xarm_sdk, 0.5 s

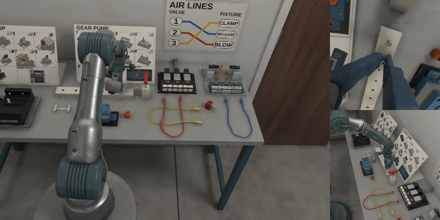R 666 149 898, 0 0 -100, -95 -30 1, 8. Camera -329 -312 1928, 66 14 -73, 27 -96 6
arm.set_servo_cartesian([665.7, 148.6, 898.5, 179.7, -0.2, -72.7])
arm.set_gripper_position(78)

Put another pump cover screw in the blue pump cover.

arm.set_servo_cartesian([665.3, 149.2, 924.8, 180.0, 0.0, -72.7])
arm.set_gripper_position(2)
